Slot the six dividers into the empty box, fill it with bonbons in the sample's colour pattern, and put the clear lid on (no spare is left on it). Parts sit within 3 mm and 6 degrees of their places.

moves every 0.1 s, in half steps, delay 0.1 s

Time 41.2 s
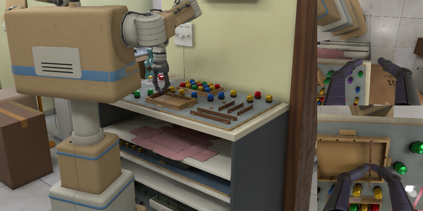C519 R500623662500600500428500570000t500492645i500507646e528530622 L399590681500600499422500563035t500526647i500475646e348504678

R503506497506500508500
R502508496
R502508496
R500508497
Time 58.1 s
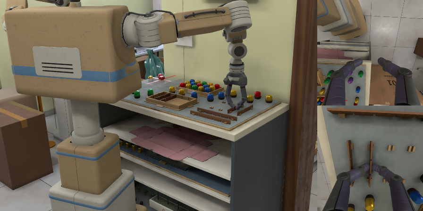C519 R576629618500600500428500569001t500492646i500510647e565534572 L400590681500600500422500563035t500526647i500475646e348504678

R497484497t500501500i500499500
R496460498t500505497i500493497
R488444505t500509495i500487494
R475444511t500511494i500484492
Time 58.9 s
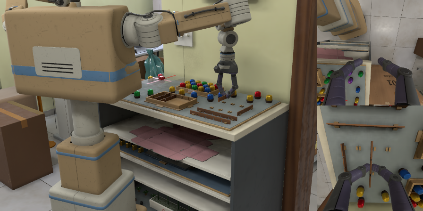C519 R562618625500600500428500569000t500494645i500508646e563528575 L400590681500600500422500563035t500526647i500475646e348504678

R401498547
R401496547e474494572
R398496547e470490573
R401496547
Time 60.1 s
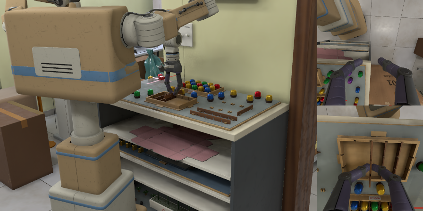C519 R513623649500600500428500569000t500494645i500508646e542528612 L399590681500600500422500563035t500526647i500475646e348504678

hold
hold
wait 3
R503498497
R505498496
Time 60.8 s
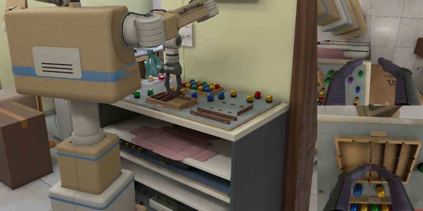C519 R513623649500600500428500569000t500494645i500508646e543528612 L399590681500600499422500563035t500526647i500475646e348504678

hold
hold
hold
R499500496501500502500
R500502494505500506500
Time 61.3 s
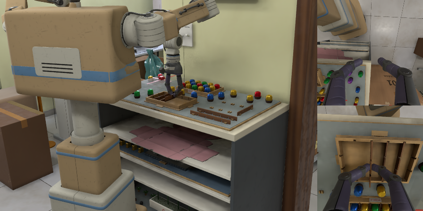C519 R514623649500600500428500569000t500494645i500508646e543528611 L399590681500600499422500563035t500526647i500475646e348504678

R502504496508500509500
R502506496508500506500
R502506496505500503500
R500506497
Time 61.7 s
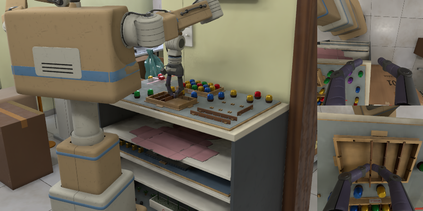C519 R514625648495600505428494569000t500494645i500508646e547530608 L400590681500600500422500563035t500526647i500475646e348504678

R499508498
R499508498
R500508497
R500508497
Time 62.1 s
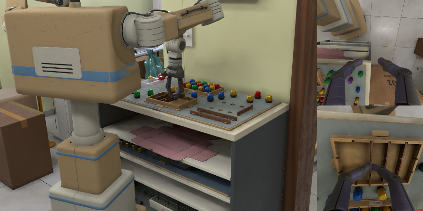C519 R514627649495600505428493569000t500494645i500508646e547532608 L400590681500600499422500563035t500526647i500475646e348504678

R500508497
R499508498
R499506498
Rt500509496i500484492
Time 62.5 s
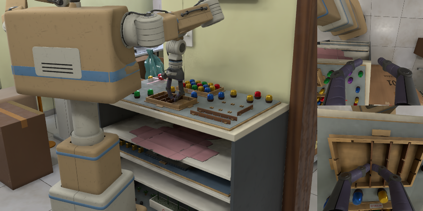C519 R514629649495600505428493569000t500494645i500508646e547533608 L400590681500600500422500563035t500526647i500475646e348504678

R500498497
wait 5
Rt500506498i500490496
Rt500501500i500498500
Rt500498500i500502500
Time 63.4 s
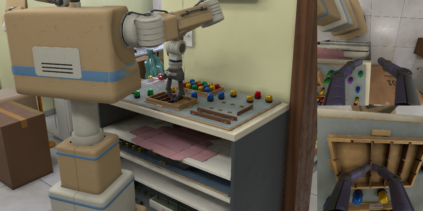C519 R514629649495600505428493569000t500494646i500509646e547533608 L399590681500600500422500563035t500526647i500475646e348504678

Rt500496500i500503500
Rt500492500i500505499
R497498497t500491500i500506499
Rt500491501i500503500
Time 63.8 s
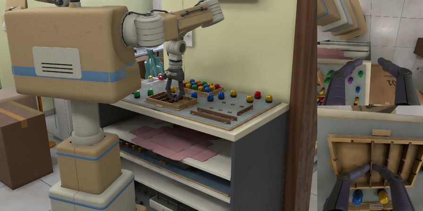C519 R514629649495600505428493569007t500489645i500513646e547533608 L400590681500600499422500563035t500526647i500475646e348504678

Rt500493501
R500490497t500494501
R500468497
R506448495t500500501
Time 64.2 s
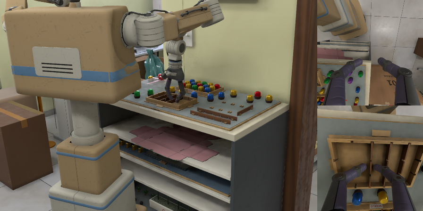C519 R514628648495600505428493569017t500481646i500515646e547531607 L400590681500600499422500563035t500526647i500475646e348504678

R524444485t500503500
R548454470497500500500t500504500
R576472457
R594488447
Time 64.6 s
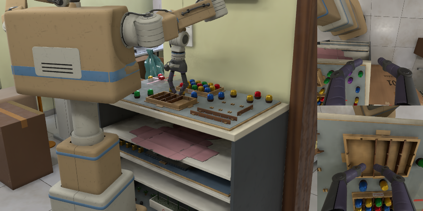C519 R521618645495600505428493569014t500484646i500515646e553526599 L399590681500600499422500563035t500526647i500475646e348504678

R600498442497500497500e539498428
R599500440e530498433
R600498442497500497500
R600498442497500497500
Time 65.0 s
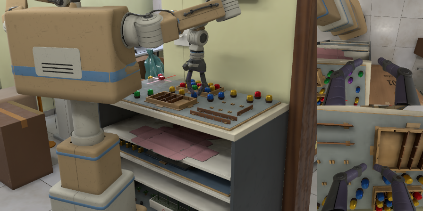C519 R541617633496600503428495569014t500484646i500515646e561526582 L400590681500600499422500563035t500526647i500475646e348504678

R600500442
R600500442497500497500
R600498442496500495500
R597498444e504500465
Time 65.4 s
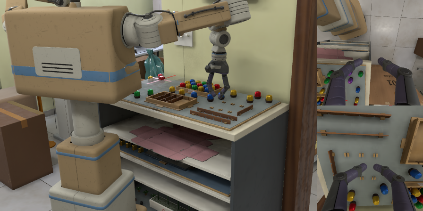C519 R563618622497600502428497569014t500484646i500515646e564529569 L400590681500600500422500563035t500526647i500475646e348504678

R594502444496500495500
R582506452
R558514467
R533516480
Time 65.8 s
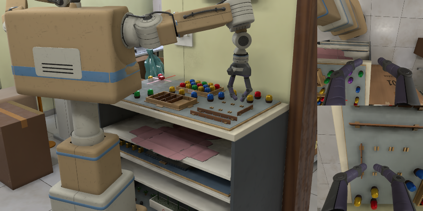C519 R581619611498600500428499569014t500484646i500515646e565530564 L400590681500600500422500563035t500526647i500475646e348504678

R511510491
R500500497500500497500
hold
hold
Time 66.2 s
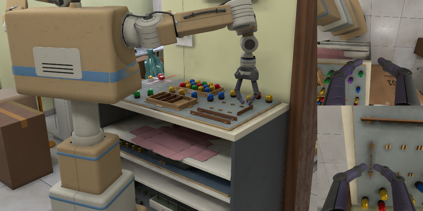C519 R584622610499600500428499569014t500484646i500515646e565531564 L400590681500600500422500563035t500526647i500475646e348505678

hold
hold
R496496501
R493496501
R494496500
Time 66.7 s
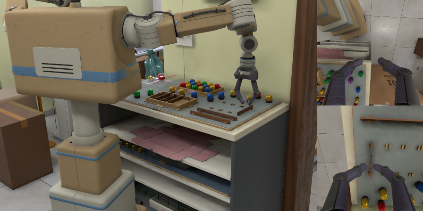C519 R584622610499600500428500569014t500484646i500515646e565531564 L400590681500600500422500563035t500526647i500475646e348504678

hold
hold
R497514500
R498532501
R498536501
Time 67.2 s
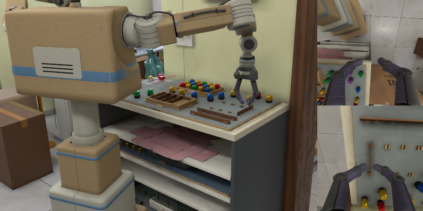C519 R584624610499600500428500569014t500484646i500515646e565532565 L400590681500600500422500563035t500526647i500475646e348504678

R498528501
R497514500
hold
hold
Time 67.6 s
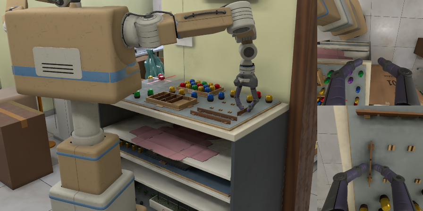C519 R584629611499600500428500569014t500484646i500515646e565534566 L400590681500600500422500563035t500526647i500475646e348504678

Rt500505500i500495500
hold
Rt500505500i500495500
Rt500505500i500495500
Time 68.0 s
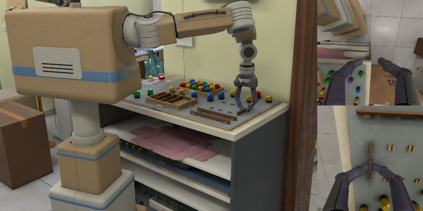C519 R584629611499600500428500569004t500489646i500511647e565534566 L400590681500600500422500563035t500526647i500475646e348504678

Rt500505500i500495500
Rt500505500i500495500
Rt500503499i500495498
Rt500506496i500489494
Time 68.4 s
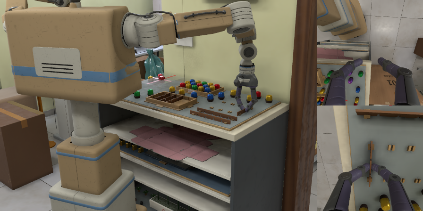C519 R584629611499600500428500569000t500492647i500509648e565534566 L400590681500600500422500563035t500526647i500475646e348504678

Rt500510494i500484491
hold
R496492498t500511495i500485493
R496472498
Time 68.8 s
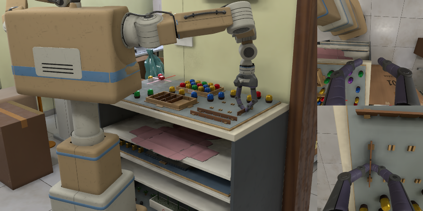C519 R584629611499600500428500569000t500493646i500507646e565534566 L400590681500600500422500563035t500526647i500475646e348504678

R494452500
R481442508
R462448517
R436466530
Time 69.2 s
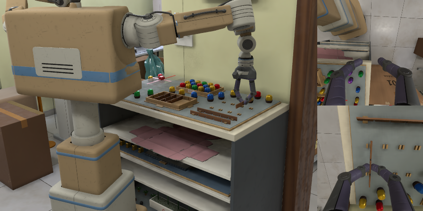C519 R581620612500600500428500569000t500493646i500507646e565530565 L400590681500600500422500563035t500526647i500475646e348504678

R415484542
R402494548
R399496548
R398498547
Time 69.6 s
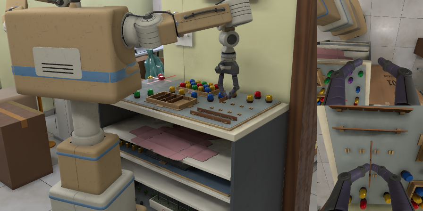C519 R562618622500600500428500569000t500493646i500507646e564529572 L400590681500600500422500563035t500526647i500475646e348504678

R398498547
R399496548
R398496549
R399498548e465494582
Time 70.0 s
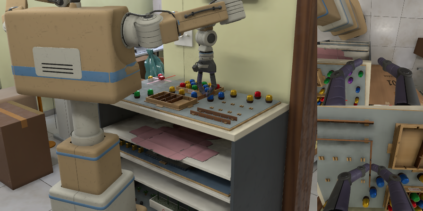C519 R542618632500600500428500569000t500493646i500507646e560528586 L400590681500600500422500563035t500526647i500475646e348504678

R401500547e459494582
R410502545
R423510536
R450520524
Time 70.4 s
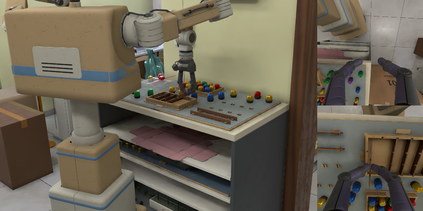C519 R523619641500600500428500569000t500493646i500507646e551528601 L400590681500600500422500563035t500526647i500475646e348504678

R475526511
R493518501
hold
hold
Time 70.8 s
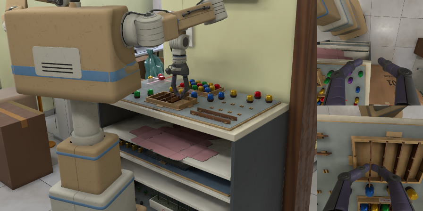C519 R520623643500600500428500569000t500493646i500507646e550530604 L400590681500600500422500563035t500526647i500475646e348504678

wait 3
R500498497
R502498496
hold
hold
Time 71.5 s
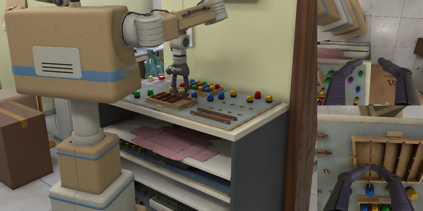C519 R520623642500600500428500569000t500493646i500507646e550531604 L400590681500600499422500563035t500526647i500475646e348504678

hold
R499500498501500502500
R500504497504500505500
R500508497504500505500
R500508497
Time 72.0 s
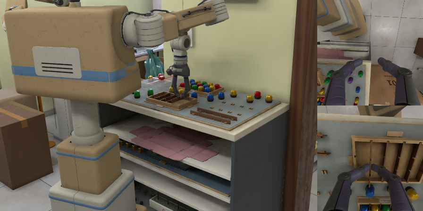C519 R521624642497600502428497569000t500493646i500507646e551532602 L400590681500600499422500563035t500526647i500475646e348504678

R500508497
R499508498
R499510498
R499508498
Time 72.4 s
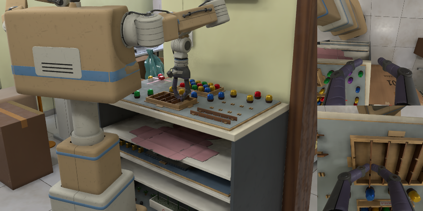C519 R521627642497600502428497569000t500493646i500507646e551533603 L400590681500600500422500563035t500526647i500475646e348504678

R500508497
R499510496
hold
R499502498
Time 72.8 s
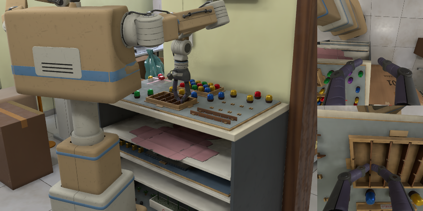C519 R521629642497600502428497569000t500493646i500507646e551535603 L400590681500600500422500563035t500526647i500475646e348504678

hold
hold
R499498498
hold
hold
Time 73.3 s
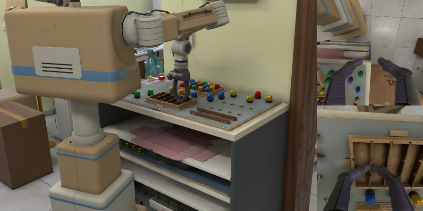C519 R521629642497600502428497569000t500493646i500508646e551535603 L400590681500600500422500563035t500526647i500475646e348504678

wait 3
Rt500507497i500490495
Rt500502499i500497499
Rt500498500i500501500
Rt500496500i500503500
Rt500494500i500506500
Rt500493500i500507500
Rt500493500i500504500
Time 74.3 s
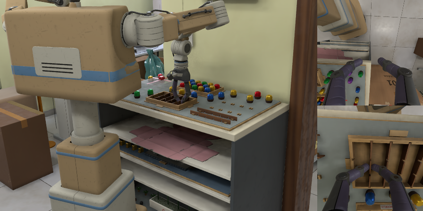C519 R520629642497600502428497569007t500488645i500512646e551535603 L400590681500600499422500563035t500526647i500475646e348504678

hold
R500490497t500496501
R500468497
R502448496501496502500t500500501
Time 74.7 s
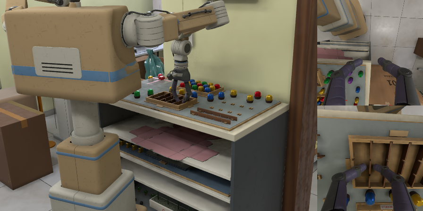C519 R521628642497600502428497569016t500482646i500515646e551533602 L400590681500600499422500563035t500526647i500475646e348504678

R507448486501488502500t500502500
R516458476500480500500t500503500
R524474469499470498500
R530484464499464498500
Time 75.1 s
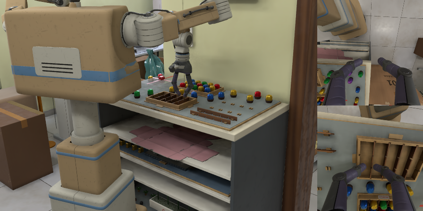C519 R523618639497600502421496562014t500484646i500515646e554528597 L400590681500600499422500563035t500526647i500475646e348504678

R532492460500460500500
R532496460502460499500
R532498460502460499500
R531498459499460498500
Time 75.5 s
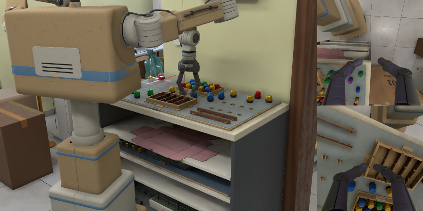C519 R530617632497600502407497537013t500484646i500515646e559528588 L400590681500600499422500563035t500526647i500475646e348504678

R531500459499460498500
R532498460499458498500e512496464
R532498460500458497500e510496463
R532498460500460497500e512500458
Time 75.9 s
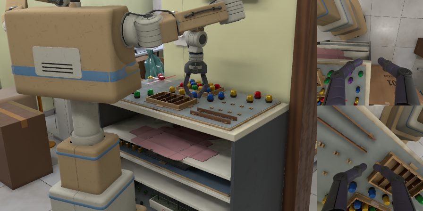C519 R537617624497600501400497509013t500484646i500515646e562527579 L400590681500600499422500563035t500526647i500475646e348504678

R532500460500460500500e511504457
R532498460500460500500
R531498459500460497500
R529498460500460497500
